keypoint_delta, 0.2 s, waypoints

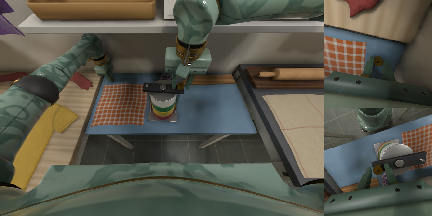R 65 288 249, 0 100 0, -100 -1 6, 36. L -309 490 475, 0 100 0, 0 0 100, 24. Base. Camera 505, 0 88 48, 100 0 0

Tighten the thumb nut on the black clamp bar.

R499500500499498523505500479 L500500500500501490500501510 B500500500
